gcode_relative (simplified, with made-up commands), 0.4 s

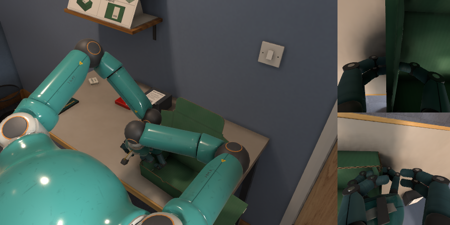R 406 149 80, 32 31 -90, -20 95 26, 20, tips 0 -17 127, 12 20 131, -12 20 130. L 449 117 15, 0 -1 -100, -2 -100 1, 15, tips 0 17 129, 12 -14 130, -12 -14 130. Base. Camera -128 -407 871, 63 49 -61, 63 -78 2

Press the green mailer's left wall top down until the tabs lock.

T1 G91 G1 X-4.9 Y4.5 Z21.2 A0.0 B0.0 C0.0 S39.3
T1 M100 (thumb) 0.0 -2.2 0.6
T2 G91 G1 X-0.9 Y-0.3 Z-0.8 A0.0 B0.0 C0.0 S0.9
T2 M100 (thumb) 0.0 13.2 9.7
T2 M100 (index) 0.0 -9.7 4.5
T2 M100 (middle) 0.0 -9.2 4.3
